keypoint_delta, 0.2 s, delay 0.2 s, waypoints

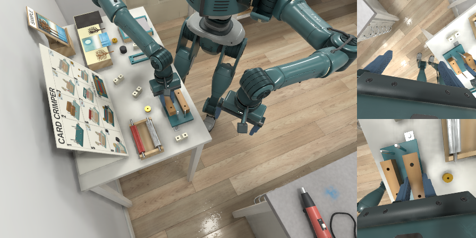R -37 772 476, 7 98 -19, -92 0 -38, 27. L 188 630 309, 0 100 0, -87 0 49, 110. Base. Camera 832, 1 89 46, 100 -1 0

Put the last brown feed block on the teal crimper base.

R500507499476501490526501511 L500499500501501500501500500 B500500500
